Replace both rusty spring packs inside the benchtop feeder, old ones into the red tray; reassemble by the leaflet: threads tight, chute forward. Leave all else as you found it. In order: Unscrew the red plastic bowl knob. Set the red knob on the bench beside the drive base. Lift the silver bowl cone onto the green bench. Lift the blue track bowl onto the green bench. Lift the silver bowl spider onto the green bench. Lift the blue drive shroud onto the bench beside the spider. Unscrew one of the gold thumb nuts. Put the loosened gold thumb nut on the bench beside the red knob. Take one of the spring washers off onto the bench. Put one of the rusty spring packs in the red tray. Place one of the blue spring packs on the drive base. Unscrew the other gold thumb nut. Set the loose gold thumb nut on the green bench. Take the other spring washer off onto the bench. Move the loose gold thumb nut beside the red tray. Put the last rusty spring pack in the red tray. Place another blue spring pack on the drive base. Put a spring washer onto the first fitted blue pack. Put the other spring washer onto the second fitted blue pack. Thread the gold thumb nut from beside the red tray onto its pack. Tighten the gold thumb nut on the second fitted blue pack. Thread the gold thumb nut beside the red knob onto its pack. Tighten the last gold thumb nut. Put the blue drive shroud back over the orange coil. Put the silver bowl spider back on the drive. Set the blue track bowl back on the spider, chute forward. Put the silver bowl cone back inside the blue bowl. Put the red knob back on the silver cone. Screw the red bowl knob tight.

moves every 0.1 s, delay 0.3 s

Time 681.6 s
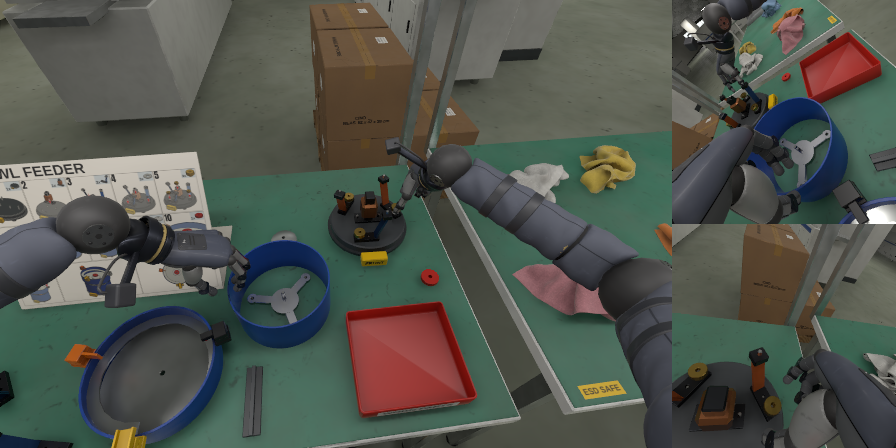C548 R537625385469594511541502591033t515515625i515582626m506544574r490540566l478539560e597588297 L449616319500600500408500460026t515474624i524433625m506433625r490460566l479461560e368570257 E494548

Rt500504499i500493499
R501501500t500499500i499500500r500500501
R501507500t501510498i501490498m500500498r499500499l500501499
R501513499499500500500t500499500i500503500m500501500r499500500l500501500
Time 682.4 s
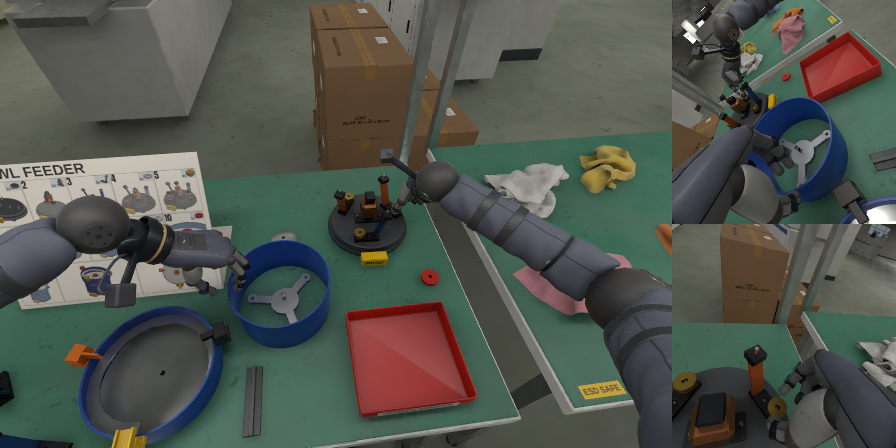C548 R537630386469594515546501589017t516524624i516569624m506543573r490540566l479539559e596590296 L449616319500600500408500460026t515474624i524433625m506433625r490460566l479461560e368570257 E494548

hold
R500499500t500504500i500496500
Rt500505500
Ri500495500
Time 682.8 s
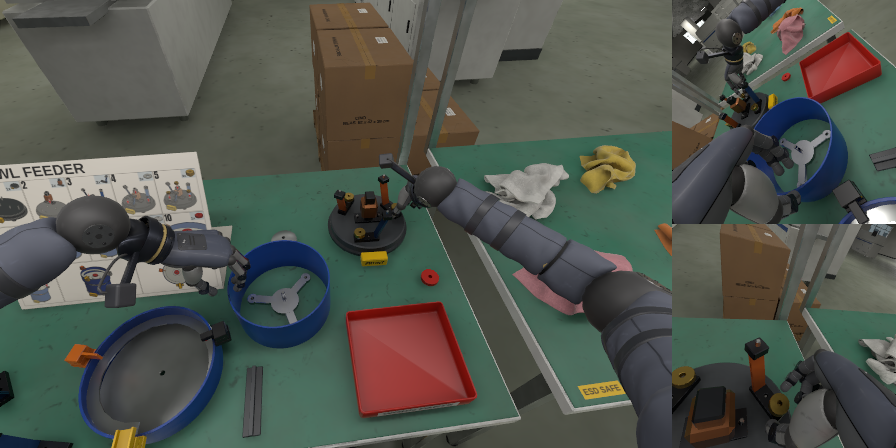C548 R537632386469594515546501589023t515521624i515573625m506544574r490540566l479539560e596590296 L449616319500600500408500460026t515474624i524433625m506433625r490460566l479461560e368570257 E494548

Rt500504500i500495500
Rt500503500i500495500
Rt500503500i500495500
Rt500503500i500495500
Rt500499500i500495500
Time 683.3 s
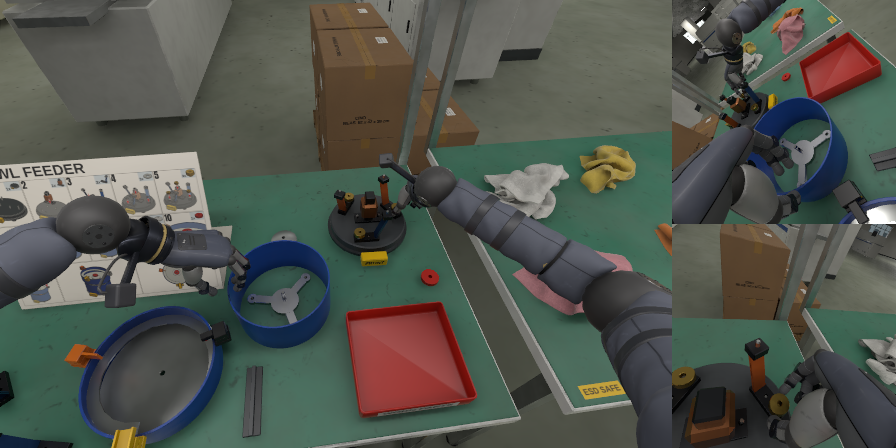C548 R537632386469594515546501589014t515526624i515568625m506544574r490540566l479539560e596590296 L449616319500600500408500460026t515474624i524433625m506433625r490460566l479461560e368570257 E494548

Rt500506499i501493498m500500499r500500499l500500499
Rt501515496i502485495m500500497r500500497l500500497
Rt502523493i504479492l501500497
Ri503481492m500500497r500500497
Rt502523492i503479492m500500497r500500497l501501498
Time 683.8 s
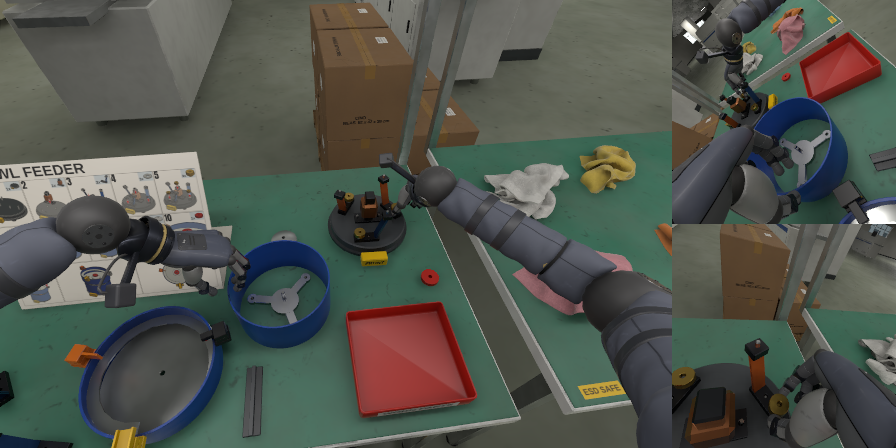C548 R537632386469594515546501589011t515527624i515563625m506544574r490540566l478539559e596590296 L449616319500600500408500460026t515474624i524433625m506433625r490460566l479461560e368570257 E494548

Ri503479492m500500497l501500498
Rm500500497r500500497l500500498
R500500500500499500500m500500497r500501497l500500498
R500500500500492500500e506494500
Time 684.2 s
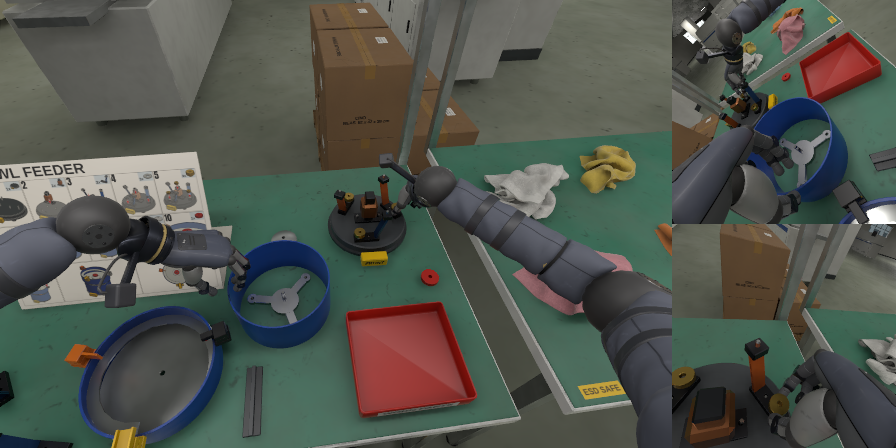C548 R537632386469594515546501589009t515529624i515563625m506544570r490540562l479540556e596590296 L449616319500600500408500460026t515474624i524433625m506433625r490460566l479461560e368570257 E494548

R501499501500485500500t503522493m500500497r500501497l500501498
R501500501500482500500
R501499501500481500500m500500497r500501498l500501498
R501499501500481500500
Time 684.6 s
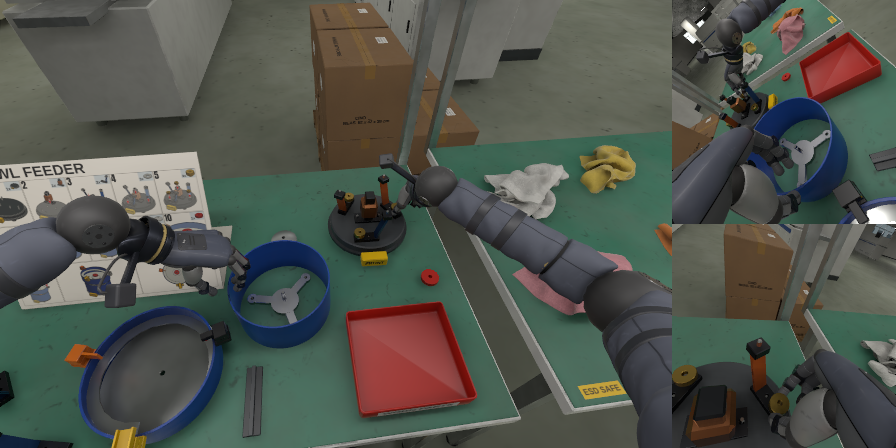C548 R537632386469594513539501592009t515530624i516563625m506544566r490541559l479540554e598588296 L449616319500600500408500460026t515474624i524433625m506433625r490460566l479461560e369570257 E494548

R500500501500481500500
R500500501500481500500m500501499r500501499l500501499
R500499501501482501500
R500498501501488501500
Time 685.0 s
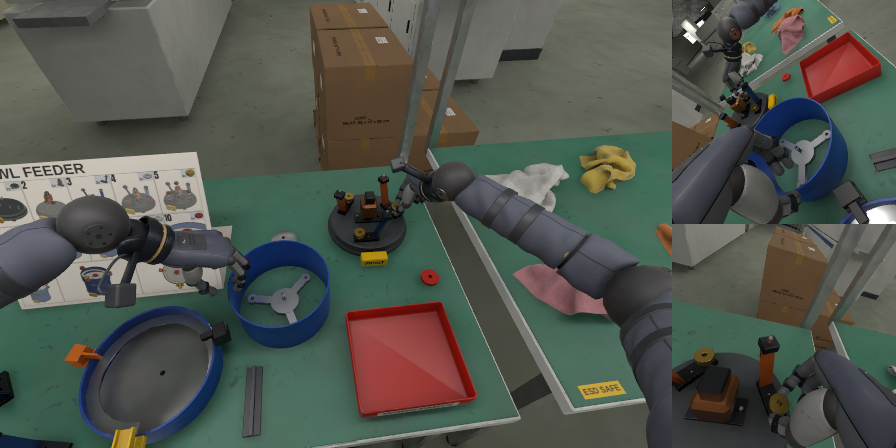C548 R537632386467594503512501599009t515529624i516563625m507544563r490542557l478541552e601585296 L449616319500600500408500460026t515474624i524433625m506433625r490460566l479461560e368570257 E494548

R501497500500496500500
R500496500
R500496500
R500497500
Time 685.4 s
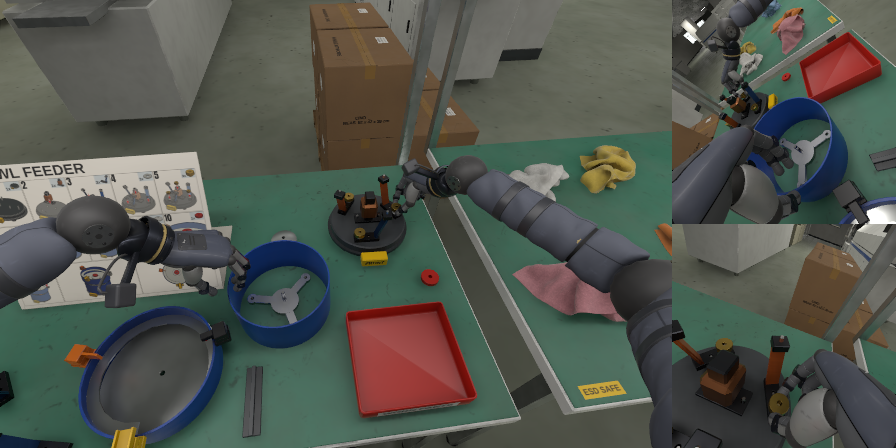C548 R537632386466594497491500600010t515529624i516563625m507545563r490542556l478542551e601583296 L449616319500600500408500460026t515474624i524433625m506433625r490460566l479461560e368570257 E494548

hold
R500499500
Rt504522493
R500499500
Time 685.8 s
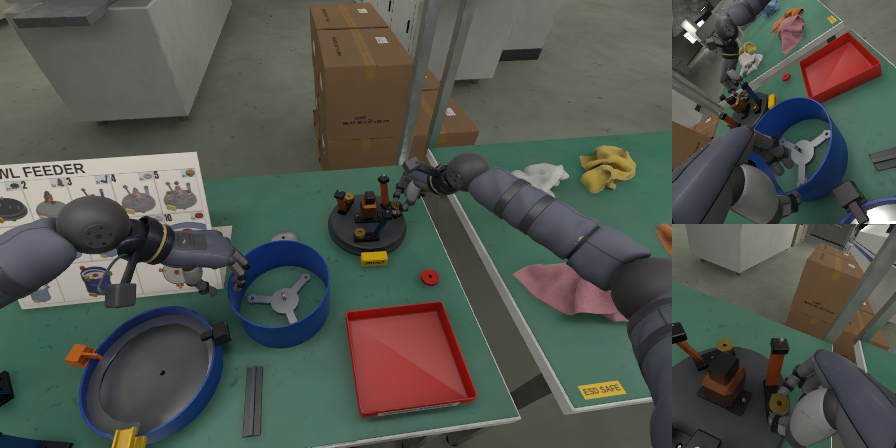C548 R538631386466594497491500600010t515529624i516563625m507545563r490542556l478542551e601583296 L449616319500600500408500460026t515474624i524433625m506433625r490460566l479461560e368570257 E494548

R500495500
R500491499
R501488496500502500500
R503488492500504500500
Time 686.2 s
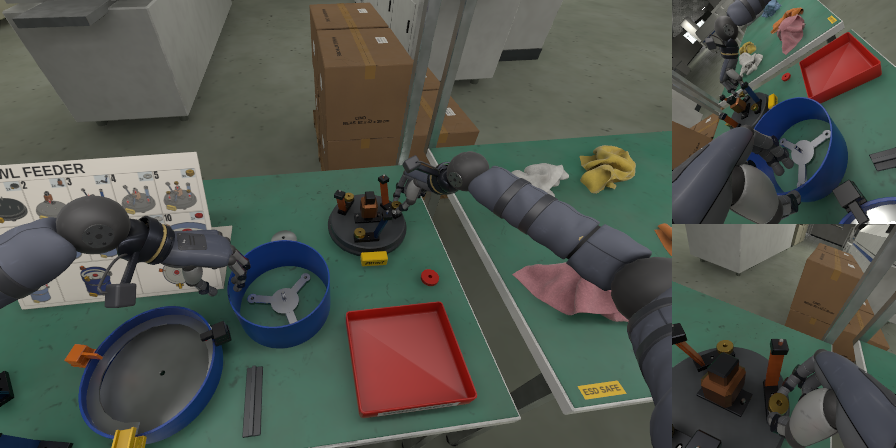C548 R537630386466594497491500600010t516529624i516563625m507545563r490542556l478542551e601583296 L449616319500600500408500460026t515474624i524433625m506433625r490460566l479461560e368570257 E494548

R506495485500508500500e513496490
R508504478500513500500e516500485
R510510473500516500500
R511513471500517500500
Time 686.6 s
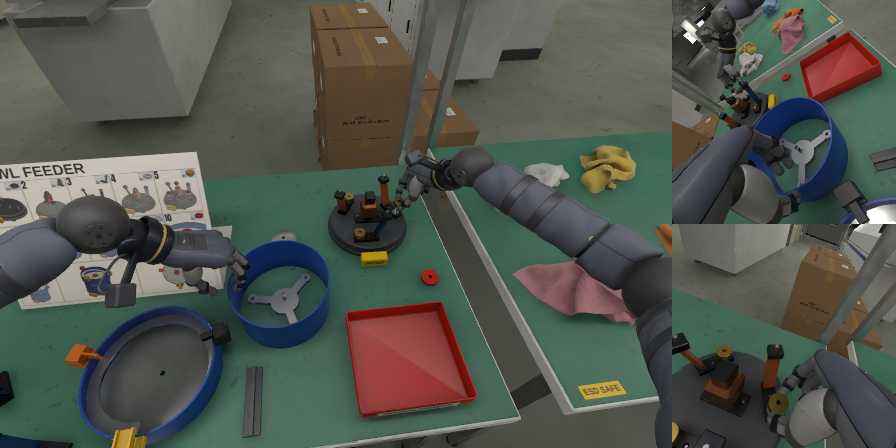C548 R539626383466594499498500600010t516529624i516563625m507545563r490542556l478542551e605581294 L449616319500600500408500460026t515474624i524433625m506433625r490460566l479461560e368570257 E494548

R511515470500518500500
R510517470500517500500
R509519474500516500500
R508522478500514500500
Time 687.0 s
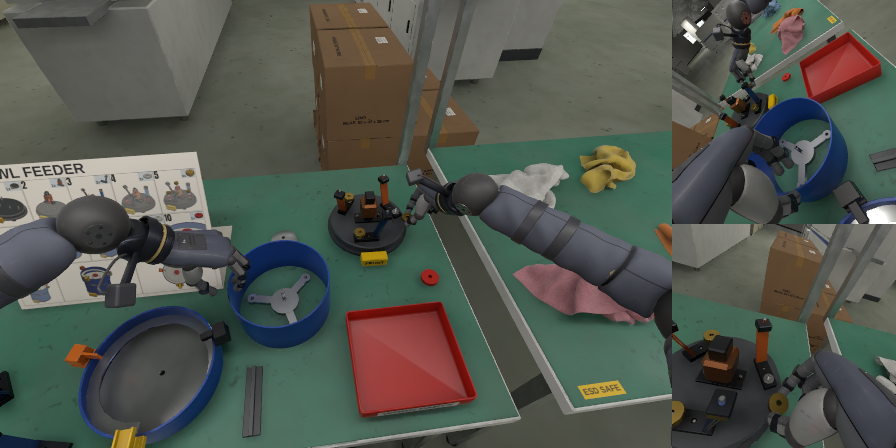C548 R543631371467594508523500597010t516529624i516563625m507545563r490542556l478542551e611584285 L449616319500600500408500460026t515474624i524433625m506433625r490460566l479461560e368570257 E494548

R505523486499508500500
R503522494499503500500
R501518499
R499514499t502517495i502484495
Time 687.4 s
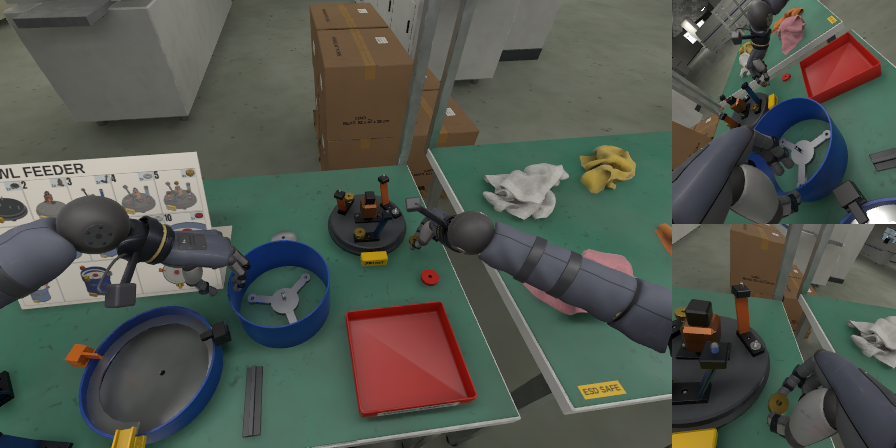C548 R547640362469594514541500591010t516529624i516563625m507545563r490542556l478542551e613589279 L449616319500600500408500460026t515474624i524433625m506433625r490460566l479461560e368570258 E494548

Rt500506499i500494499
R500501500t500499500i500501500
Rt500498500i500502500
R500498500t500497500i500503500
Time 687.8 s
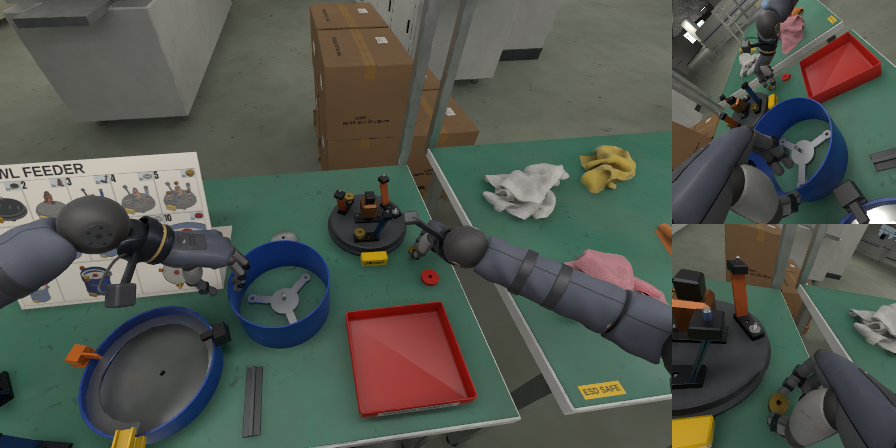C548 R547646361469594514542500591010t516529624i516564626m507545563r490542556l478542551e612591278 L449616319500600500408500460026t515474624i524433625m506433625r490460566l479461560e368570257 E494548

R500492500t500496500i500504500
R500484500t500493500i500507500m500499505r500500503l501498502e504491503
R500476500t499494500m500498507r500499504l500499503e505488504
R500472500i499504500m500499508r500498507l500499504e505489504
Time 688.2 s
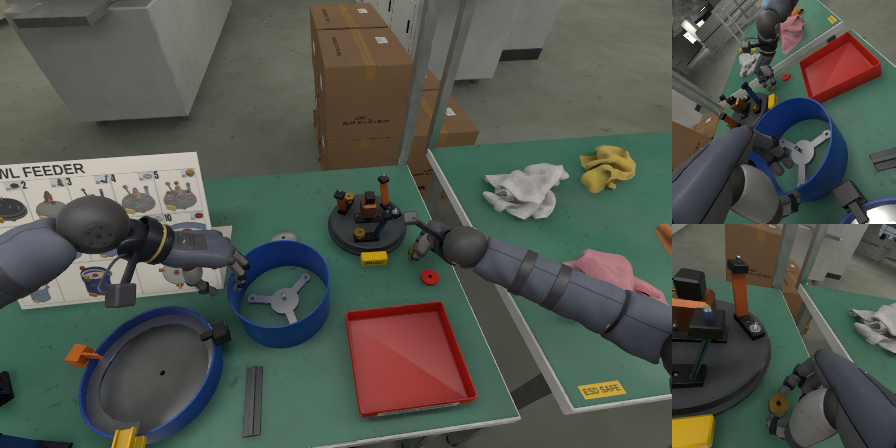C548 R547644361469594514542500591016t516526624i516567626m507545563r490542556l478542551e612591278 L449616319500600500408500460026t515474624i524433625m506433625r490460566l479461560e368570257 E494548

R501481500t499499500m500500506r500500504l500499503e503493502
Rm500500505r500500504l501498504e501497501
Rr500500502
Rr500500502l501499503
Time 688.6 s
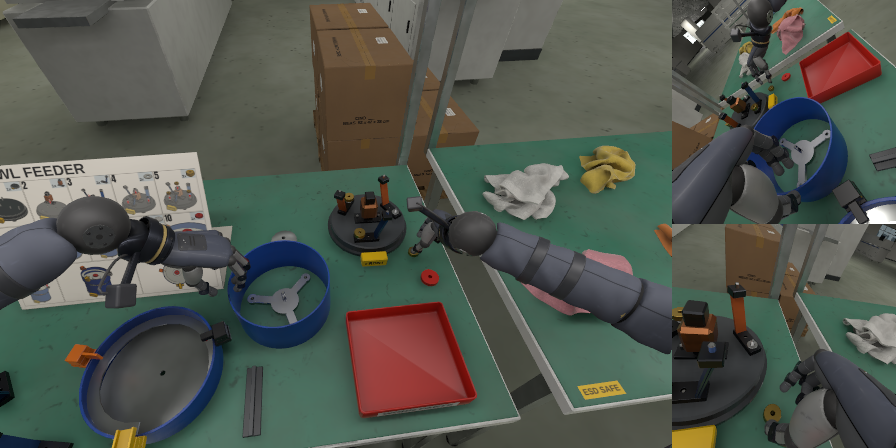C548 R547635362469594514542500591023t515520624i515573626m507544571r490541562l478540555e614587280 L449616319500600500408500460026t515474624i524433625m506433625r490460566l479461560e368570257 E494548

Rr500500502l500500501
Rt500497501i500505501
Rt500487501i500515501r500499501
Rt500476500i500525499r500499501l500500501
Rt500472498i500526497
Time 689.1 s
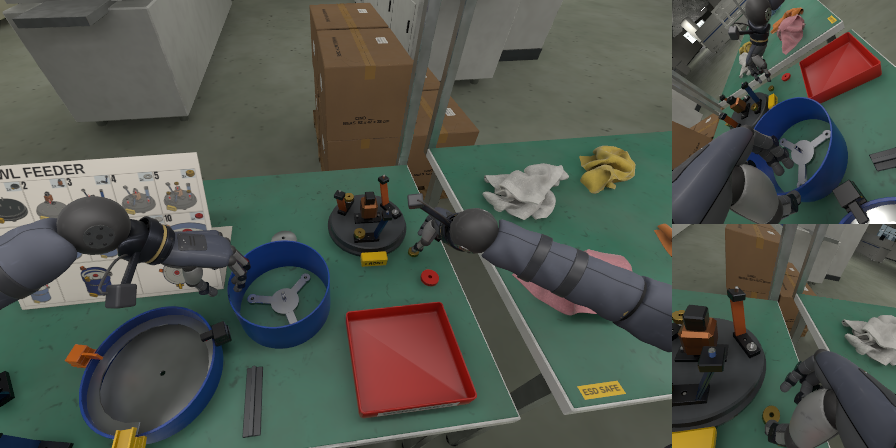C548 R547635362469594514542500591023t515520624i515573626m507543574r490541565l479539558e614587280 L449616319500600500408500460026t515474624i524433625m506433625r490460566l479461560e368570257 E494548

Rt500479497i500518497
hold
hold
hold
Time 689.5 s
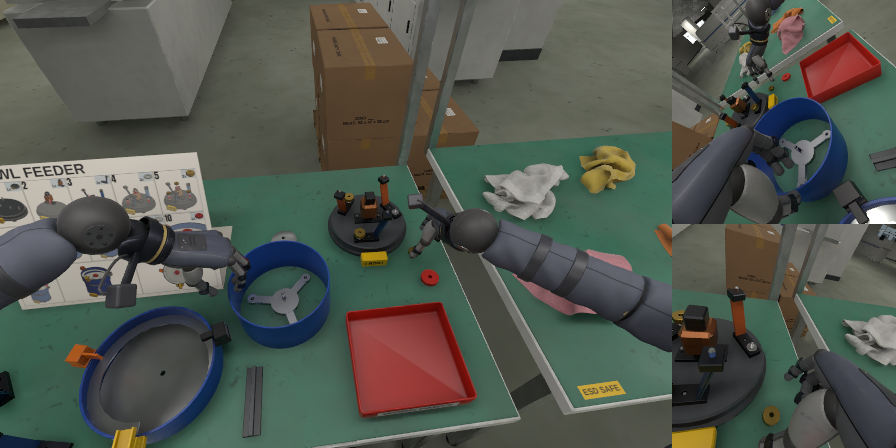C548 R547635362469594514542500591063t515494625i515601625m507543574r490540566l478539559e614587280 L449616319500600500408500460026t515474624i524433625m506433625r490460566l479461560e368570257 E494548

R500481500
R500460500t500501500i500499500
R499446501
R499441501t500503501i500498501
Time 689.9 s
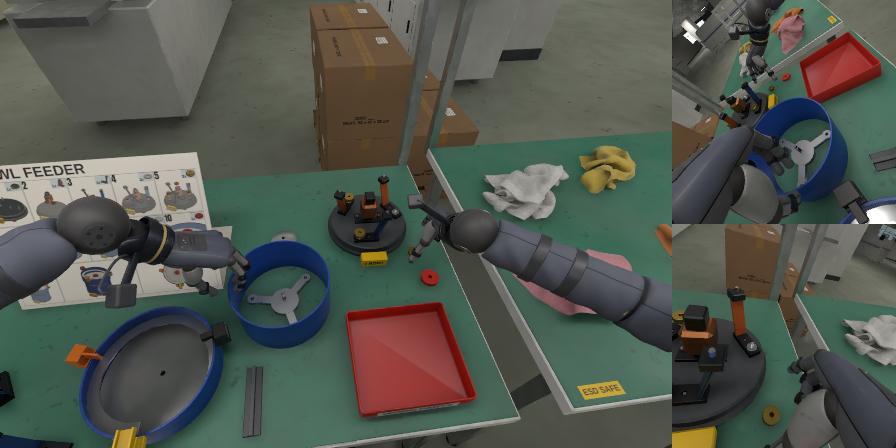C548 R547635361469594514542500591072t515488623i515606624m507543574r490540566l478539559e614586280 L449616319500600500408500460026t515474624i524433625m506433625r490460566l479461560e368570257 E494548

R499437503499500499500e499478517
R498436505499499498500t500507502i500493502e495477521
R496436508499498497500t500510502i500489502r500500499e489479525
R494441512498497496500t500505501i500495501r499500500e483479529
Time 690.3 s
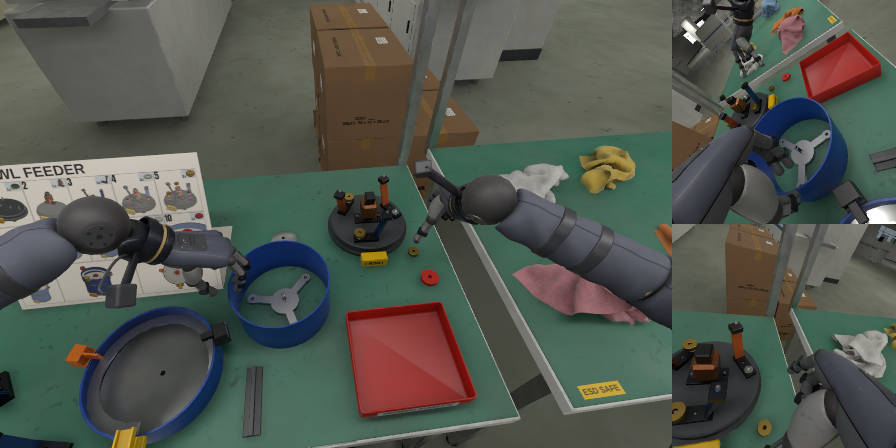C548 R547611362469594514542500591069t515490623i515604624m507543574r490540566l478539559e615578285 L449616319500600500408500460026t515474624i524433625m506433625r490460566l479461560e368570258 E494548

R490465523496496491500t500509500i500492499e473483534
R485495533495494488500t500509495i500491493
R484528534495494488500t500509494i500490492
R488550528497496490500t500509487i501488483r501500500
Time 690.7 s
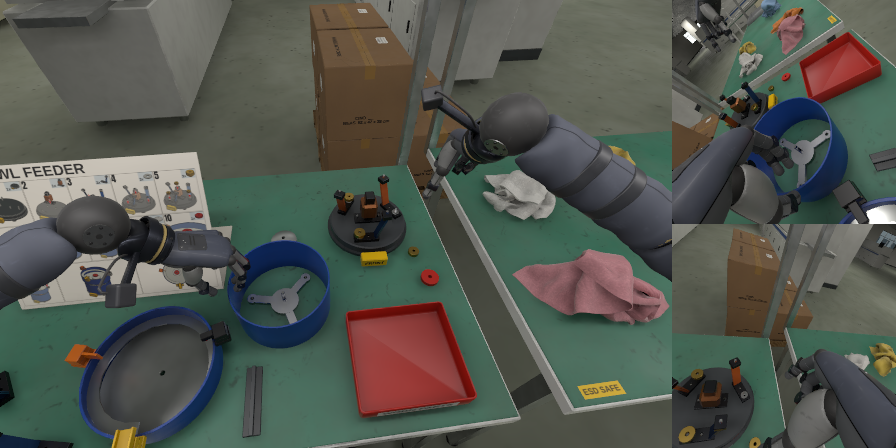C548 R545585366474596511539500592057t515498625i515596626m507543574r490540566l478539559e608569297 L449616319500600500408500460026t515474624i524433625m506433625r490460566l479461560e368570258 E494548

R491561521498497492500t501509485i501490487
R493563517499497493500t501511488i501490491e484519503
R494564515499497494500t501512494i501491498
R494562513500498495500t501510498i501495500
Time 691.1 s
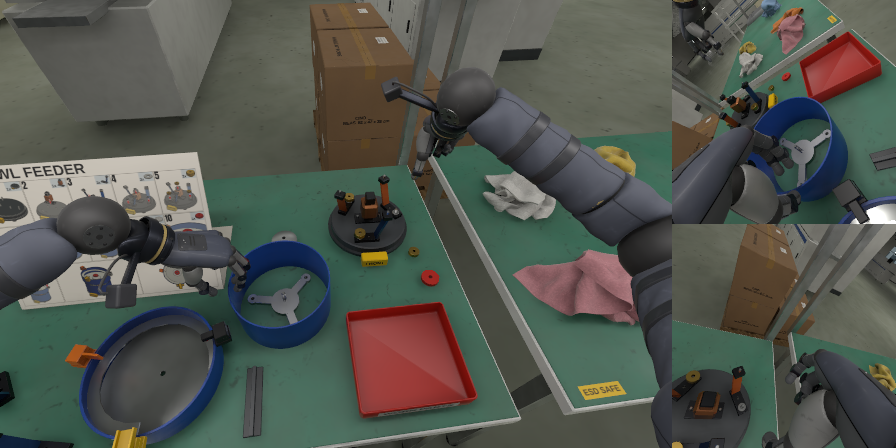C548 R540598379490599503532501595036t515511616i516579613m507543574r490540566l478539559e597574304 L449616319500600500408500460026t515474624i524433625m506433625r490460566l479461560e369570257 E494548

R495555509500498496500t501509499i501495500
R498543505t500500499i500499499
R500525502t500499499i501495498m500500498r500500498l501500499
R500509500t500499500i500497500m499500500r499500500l501500500
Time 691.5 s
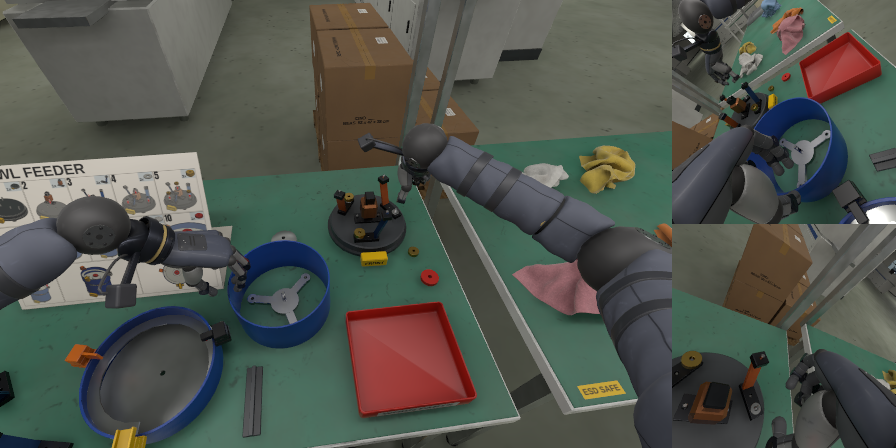C548 R537624385498600500528500596018t517524607i517570608m507543574r490540566l478539559e589582305 L449616319500600500408500460026t515474624i524433625m506433625r490460566l479461560e368570257 E494548

Rt500503500i500498501m500500501
Rt500501500i500500501m500500501r500500501
R500502500500500499500t501506498i501494498m500500499r500500499l500501499
R500507500t500501500i500498500m500501500r501500500l500500501
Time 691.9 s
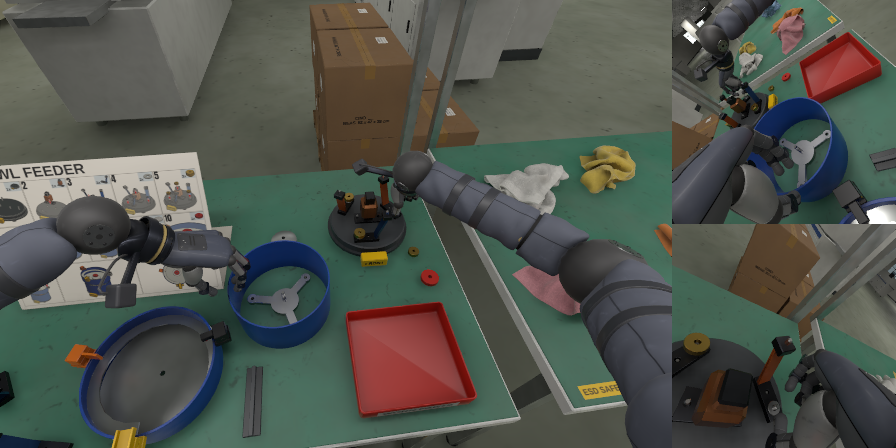C548 R537633386499600500527500596015t517525606i518566607m506543573r490540565l479539559e588584305 L449616319500600500408500460026t515474624i524433625m506433625r490460566l479461560e368570257 E494548

R500512500t501505499i501495498m500500498r500500498l500500499
R500513499t500499501i499503501m500500501r500500501l500500501
R500510500
R500505500
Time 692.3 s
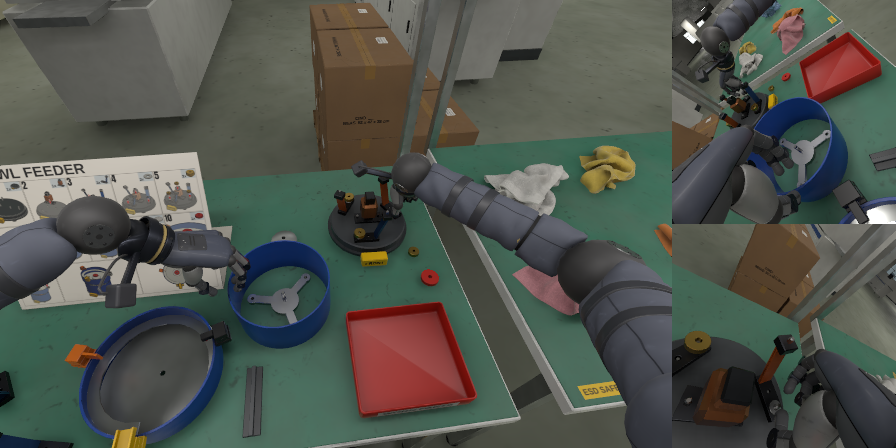C548 R537635386500600500527500596010t517529605i518563607m506544573r490540565l479539559e587585304 L449616319500600500408500460026t515474624i524433625m506433625r490460566l479461560e368570257 E494548

hold
hold
hold
R500501500
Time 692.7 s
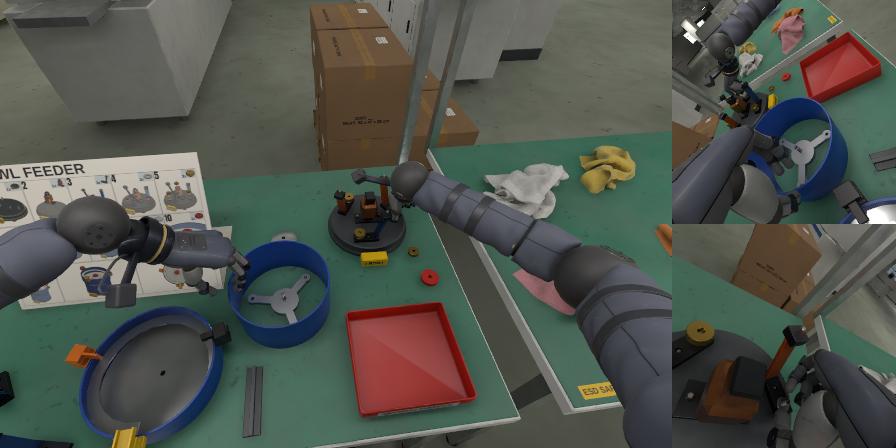C548 R537638386500600500527500596011t517528606i517566608m506543574r490540566l478539560e587586304 L449616319500600500408500460026t515474624i524433625m506433625r490460566l479461560e368570257 E494548

Rt500505500i500495500
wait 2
Ri500495500
Rt500497500
Ri500495500
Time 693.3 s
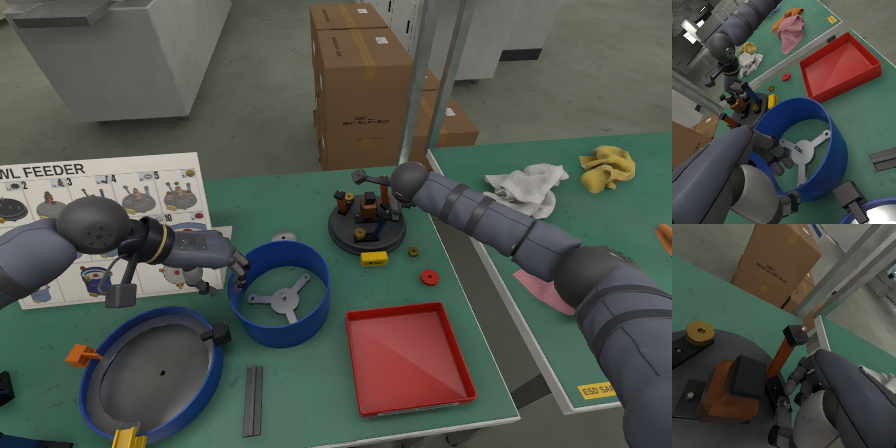C548 R537638386500600500527500596006t517532606i518561607m506543574r490540566l478539560e587587304 L449616319500600500408500460026t515474624i524433625m506433625r490460566l479461560e368570257 E494548

Rt500501499i500499499
Rt501505498i501498498m500500497r500500497l501500498
R500501499l501500497
Ri500496499m500500497r500500497
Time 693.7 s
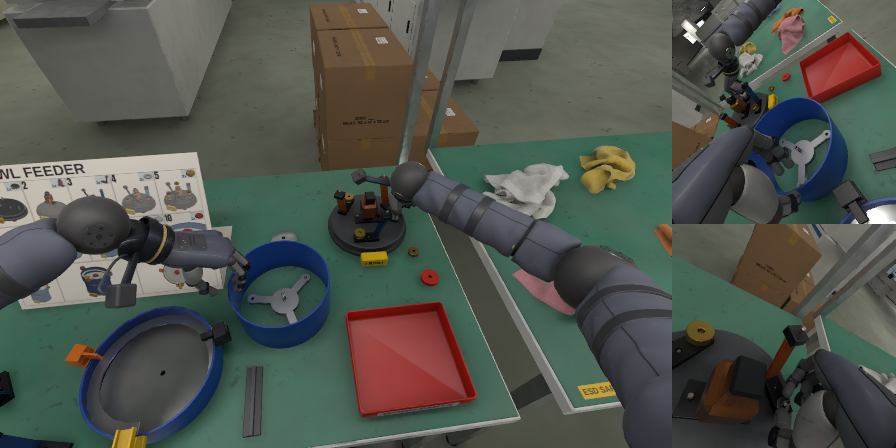C548 R537638386500600500527499596006t517530606i518558608m506543574r490540566l478539560e587586304 L449616319500600500408500460026t515474624i524433625m506433625r490460566l479461560e368570257 E494548

Rt500503499i500496499m500500497r500500497l500500497
R500499500m500500497r500500497
R500495500m500500497r500500497l500500498
R500491500m500500497r500500497l501501498
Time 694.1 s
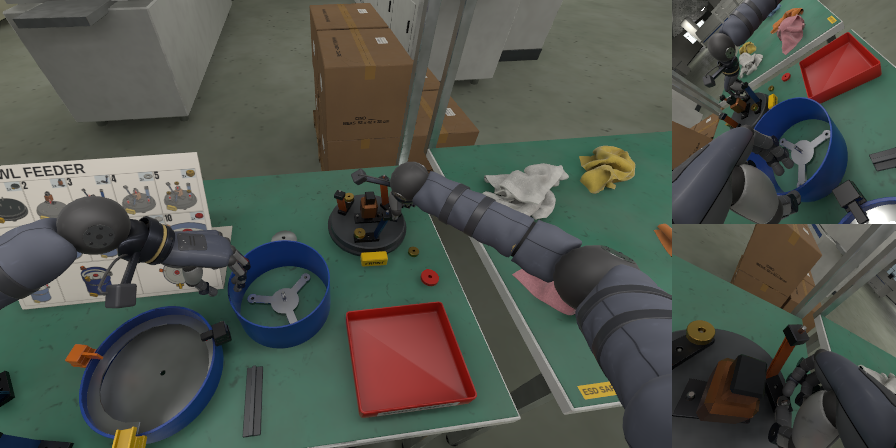C548 R537638386500600500527499596004t518532606i518560608m506543570r490540563l479539556e587587304 L449616319500600500408500460026t515474624i524433625m506433625r490460566l479461560e368570258 E494548

R500490500
R500490500i501495498m500500497r500501498l500501498
R500490501
R500492501
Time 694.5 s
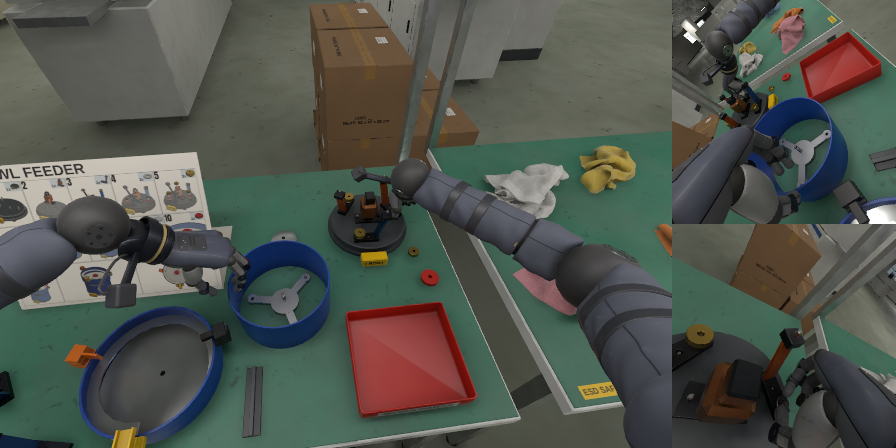C548 R537636386500600500527500596004t518532607i518559608m506543567r490540559l479540554e587586304 L449616319500600500408500460026t515474624i524433625m506433625r490460566l479461560e368570257 E494548

R500496500t499503498i501496498m500501499r499502499l500501499
hold
hold
R500480500
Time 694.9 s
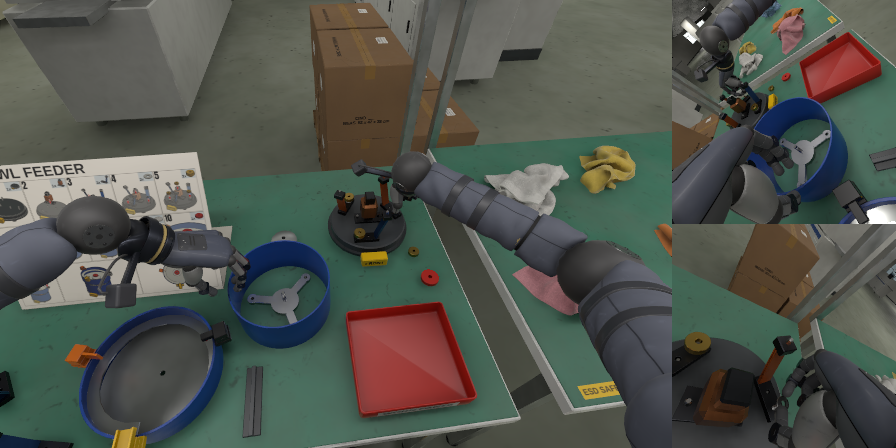C548 R537633386500600500527500596004t518532607i518559608m506544565r490541558l478541552e588585305 L449616319500600500408500460026t515474624i524433625m506433625r490460566l479461560e368570257 E494548

R500459500
R500443498
R500437496500501500500e503473511
R499433496e501470512
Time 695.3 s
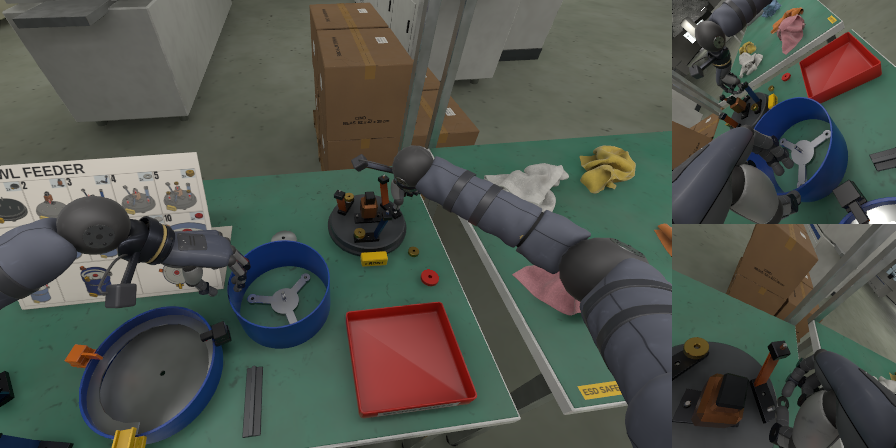C548 R537624386500600501527499596005t517532607i519559608m506544564r490542557l478542552e588582305 L449616319500600500408500460026t515474624i524433625m506433625r490460566l479461560e368570257 E494548

R499433495499502499500e497470512
R498433492499503500500e494470512
R497433489499504500500e493469511
R497434485500505500500
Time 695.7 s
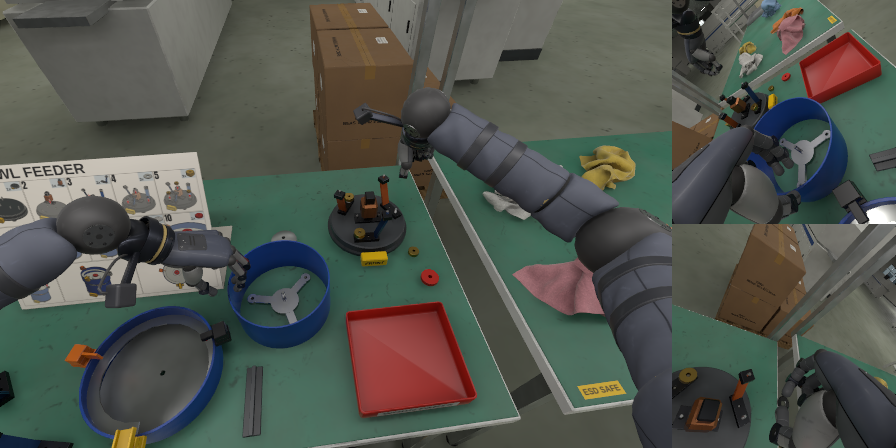C548 R537596384501600501529499596005t517532607i519559608m506544564r490542557l478542552e589570310 L449616319500600500408500460026t515474624i524433625m506433625r490460566l479461560e368570257 E494548

R497436481500506500500e493462509
R496440473500509500500e499452505
R495449465499512499500e502446500
R493476455499515500500e511446492
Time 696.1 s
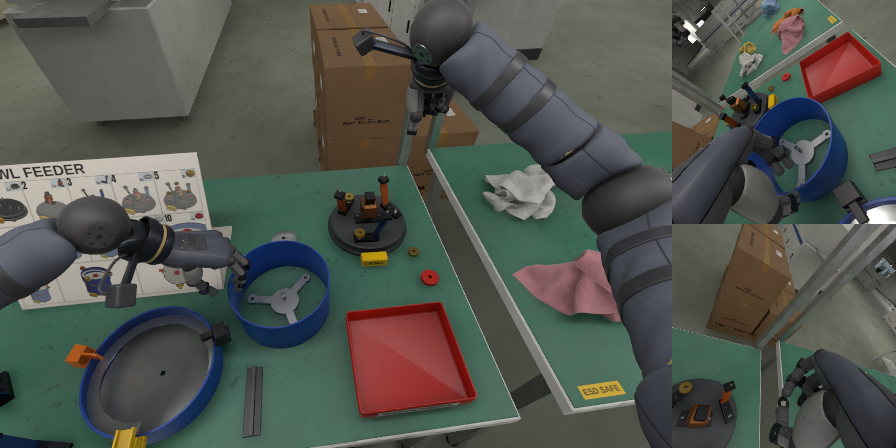C548 R535568378500600501536499593005t517532607i519559608m506544564r490542557l478542552e587556314 L449616319500600500408500460026t515474624i524433625m506433625r490460566l479461560e368570257 E494548

R492508449500517500500e514451487
R495537455499515500500e512468488
R497554465499512500500e508483492
R497564475498509500500e503489496
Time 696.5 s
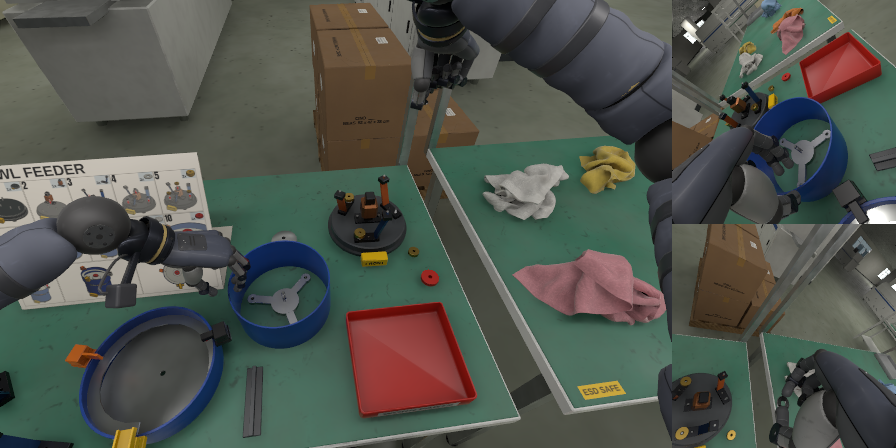C548 R532557360501600501555498584005t517532607i519559608m506544564r490542557l478542552e591534312 L449616319500600500408500460026t515474624i524433625m506433625r490460566l479461560e369570258 E494548

R497566480498507501500e496490499
R498566484499506501500e493501504
R499565486500504500500e491519509
R499567489499503500500e491530511
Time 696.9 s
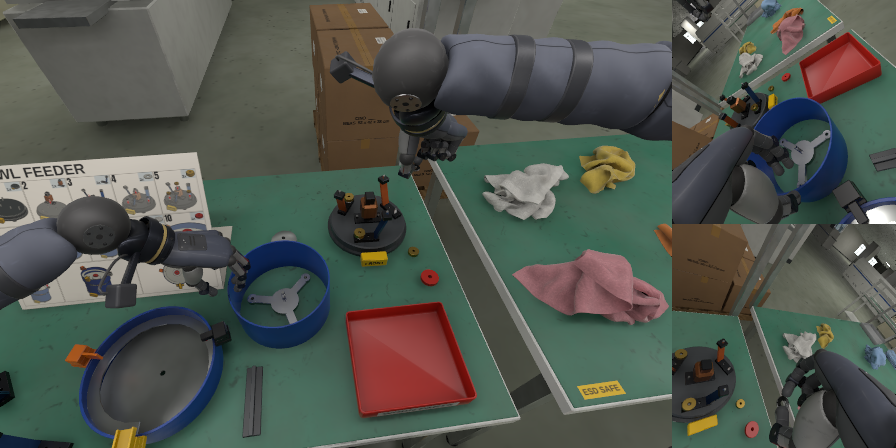C548 R531582348501600500566499575005t517532607i519559608m506544564r490542557l478542552e592528309 L449616319500600500408500460026t515474624i524433625m506433625r490460566l479461560e368570257 E494548

R499567492499503500500e489534511
R500567494500502500500e489535509
R499566495e490538507
R500562496500501501500e492543503
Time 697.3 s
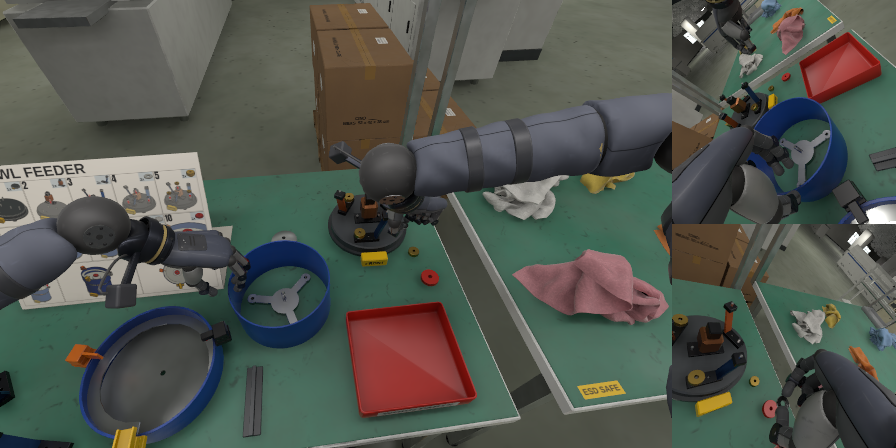C548 R530611343501600500571500571005t517532607i519559608m506544564r490542557l478542552e587539314 L449616319500600500408500460026t515474624i524433625m506433625r490460566l479461560e368570257 E494548

R500555498e493537501
R501547499e490528501
R500537499501500500500
R500525499
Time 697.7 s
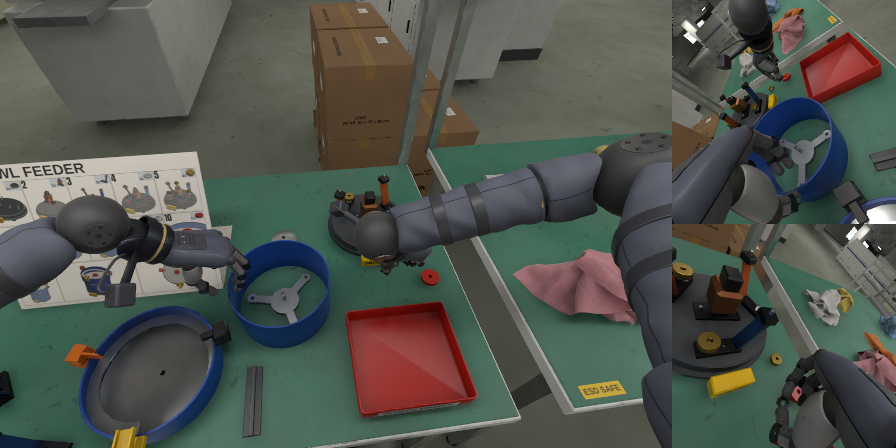C548 R530638341500600499572500570005t517532607i519559608m506544564r490542557l478542552e584555316 L449616319500600500408500460026t515474624i524433625m506433625r490460566l479461560e368570257 E494548

R500516499t500502498i500497498
Rt500501499i500499499
Rt500499500i500501500
Rt500497500i500502500
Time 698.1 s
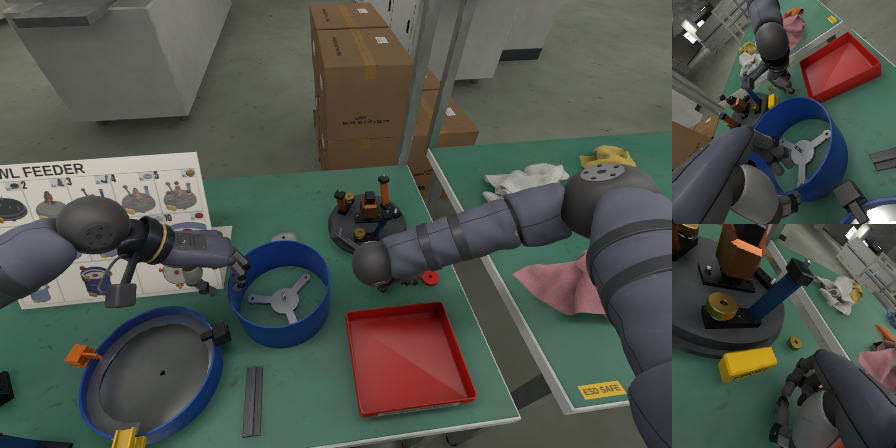C548 R530650341501600500572500570005t517532607i519559608m506544564r490542557l478542552e581562316 L449616319500600500408500460026t515474624i524433625m506433625r490460566l479461560e369570257 E494548

R500498501t500496500i500504500
R500492501t500492501i499509500m500499503r500500502l500499502
R500484500t500495500i499507500m500500506l500498503
R500476499m500499507r500498506l501497504
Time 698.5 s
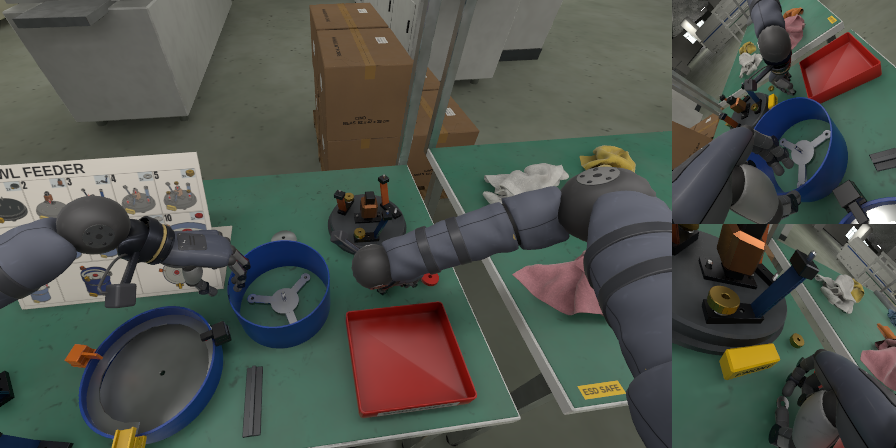C548 R530650341500600500572500570008t517530607i518562608m506544564r490542557l478542552e581562316 L449616319500600500408500460026t515474624i524433625m506433625r490460566l479461560e368570257 E494548

R500472499m500500506l501498503e504481501
R500481500m500500504r500500504l501499503e502486501
Rm500500503r500500502e501496500
R500500500r500500502l500500502
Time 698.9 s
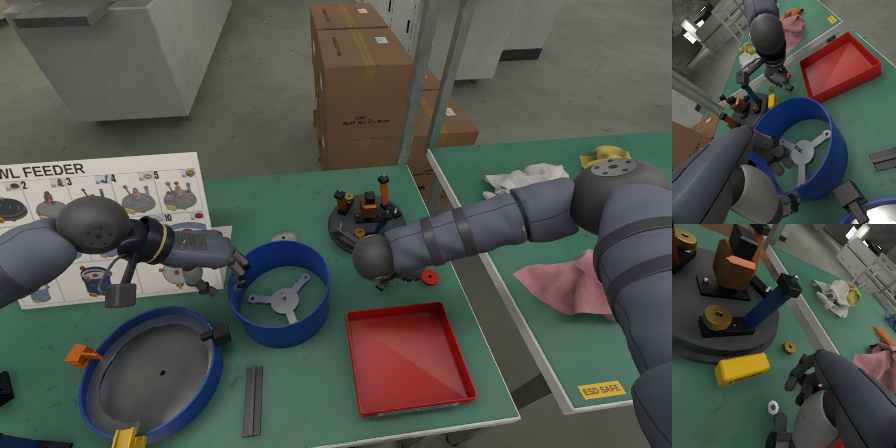C548 R530641341500600500572500570016t517525607i517568608m506543571r490541562l479539556e583557316 L449616319500600500408500460026t515474624i524433625m506433625r490460566l479461560e368570257 E494548

hold
hold
Rt500498504i499504506m500500504r500500501
Rt500489513i500515514m499505522
